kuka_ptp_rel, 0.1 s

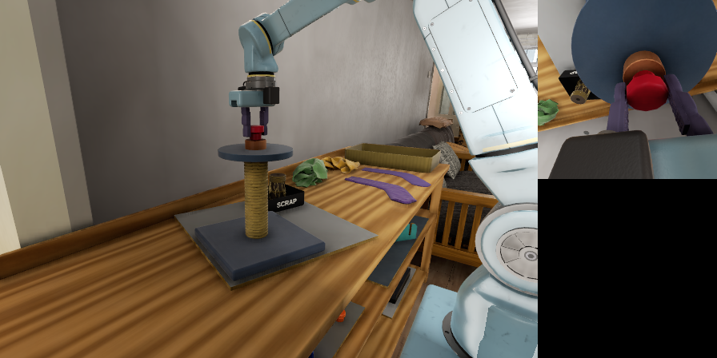R joints 9 21 4 88 -26 85 161, 556 -50 292, 0 0 -100, 17 99 0, 39. Torso joints 433. Camera 127 489 361, 58 -77 -26, -80 -60 0

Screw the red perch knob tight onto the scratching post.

PTP_REL {A1 0.76, A2 0.31, A3 0.87, A4 -0.45, A5 -0.47, A6 0.25, A7 -5.15}
GRIP(53.5)
